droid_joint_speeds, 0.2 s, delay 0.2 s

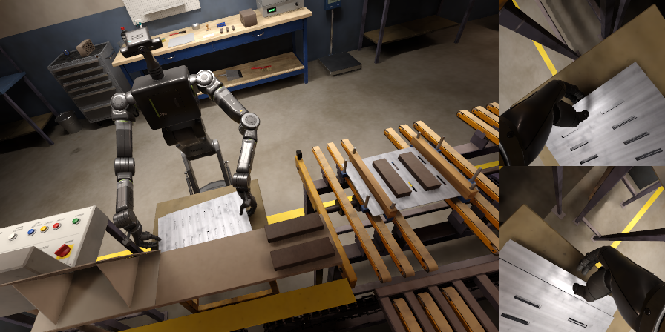R joints 47 13 -25 43 29 -86 93, 573 -214 26, -4 64 -77, 4 -77 -64, 25, tips 15 27 124, 24 67 126, 6 66 125, -10 40 66, -21 39 60. L joints 56 31 -70 57 68 -74 117, 547 231 32, 3 -64 -76, 5 -76 64, 12, tips 16 -42 124, 24 -72 126, 7 -66 128, -10 -40 66, -21 -39 60. Torso joints 379. Base. Camera 1277 323 1065, -71 0 -70, 19 97 -18

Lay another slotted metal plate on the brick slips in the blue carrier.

[0.00, 0.00, 0.00, -0.01, 0.00, 0.00, 0.00, 0.74, 0.000, 0.000, 0.000, 0.000, 0.000, 0.000, 0.000, 0.000, 0.000, 0.000, 0.000, 0.000, 0.000, 0.000, 0.000, 0.02, 0.03, 0.01, 0.06, 0.01, -0.04, 0.02, 1.00, 0.001, -0.009, -0.007, -0.001, 0.008, -0.001, -0.001, 0.006, 0.000, 0.000, 0.000, -0.009, 0.000, -0.005, -0.009, 0.000, 0.000, 0.000, 0.00]
